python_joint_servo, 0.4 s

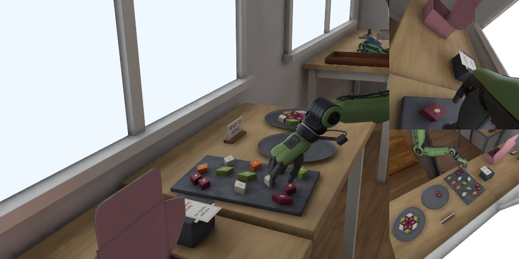R joints -22 10 119 -56 -8, 370 -222 74, 8 -24 -97, 98 18 3, 26, tips 15 18 124, 15 75 125, 7 43 74, -10 40 66. Torso joints 861. Base. Camera 880 728 622, -25 -90 -34, -96 29 -5
arm.servo_j([-0.390, 0.175, 2.072, -0.973, -0.137])
arm.gripper.move(0.026)
arm.move_thumb(0.015, 0.018, 0.124)
arm.move_index(0.015, 0.075, 0.125)
arm.move_middle(0.007, 0.043, 0.074)
arm.move_ring(-0.010, 0.040, 0.066)
torso.move(0.861)
base.move(0.000, 0.000, 0.000)

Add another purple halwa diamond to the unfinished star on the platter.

arm.servo_j([-0.357, 0.122, 2.058, -1.026, -0.202])
arm.move_middle(0.007, 0.043, 0.073)
arm.move_ring(-0.010, 0.040, 0.065)
